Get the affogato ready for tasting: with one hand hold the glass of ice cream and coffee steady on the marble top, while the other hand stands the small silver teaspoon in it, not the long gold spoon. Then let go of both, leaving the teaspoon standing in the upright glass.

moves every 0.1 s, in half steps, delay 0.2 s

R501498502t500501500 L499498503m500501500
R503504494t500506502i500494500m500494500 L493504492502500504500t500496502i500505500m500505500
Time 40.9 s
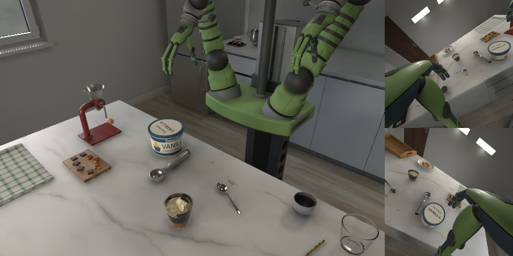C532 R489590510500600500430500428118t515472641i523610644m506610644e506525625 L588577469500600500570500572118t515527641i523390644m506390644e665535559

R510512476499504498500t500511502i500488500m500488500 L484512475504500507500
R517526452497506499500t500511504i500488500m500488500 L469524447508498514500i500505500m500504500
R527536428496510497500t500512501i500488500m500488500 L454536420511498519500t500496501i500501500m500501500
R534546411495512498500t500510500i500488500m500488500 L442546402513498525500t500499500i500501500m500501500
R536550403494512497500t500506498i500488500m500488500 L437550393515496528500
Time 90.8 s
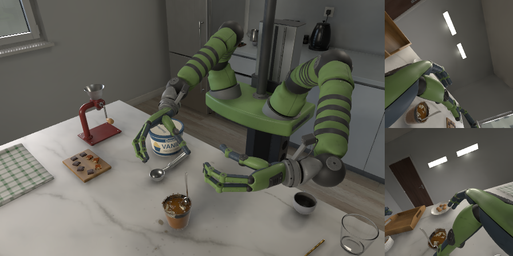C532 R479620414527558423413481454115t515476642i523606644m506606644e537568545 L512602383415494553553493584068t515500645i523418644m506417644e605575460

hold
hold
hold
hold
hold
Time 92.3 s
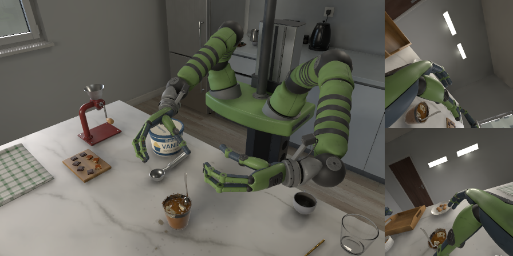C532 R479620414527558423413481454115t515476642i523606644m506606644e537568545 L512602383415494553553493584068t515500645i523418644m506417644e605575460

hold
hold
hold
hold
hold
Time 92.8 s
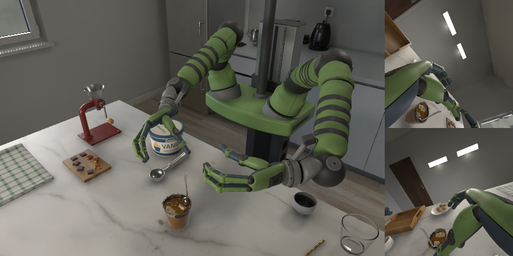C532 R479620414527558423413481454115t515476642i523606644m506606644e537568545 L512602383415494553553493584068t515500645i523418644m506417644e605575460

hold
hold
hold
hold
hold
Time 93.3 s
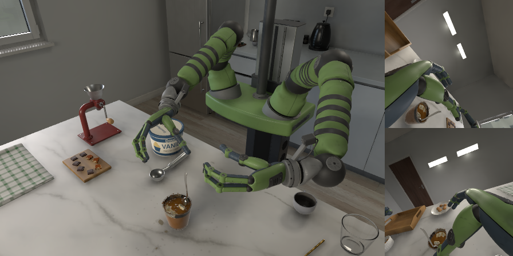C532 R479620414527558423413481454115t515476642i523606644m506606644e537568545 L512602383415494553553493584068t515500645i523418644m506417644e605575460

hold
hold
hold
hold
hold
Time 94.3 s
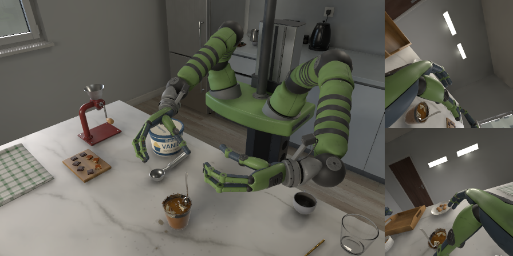C532 R479620414527558423413481454115t515476642i523606644m506606644e537568545 L512602383415494553553493584068t515500645i523418644m506417644e605575460

hold
hold
hold
hold
hold
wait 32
done
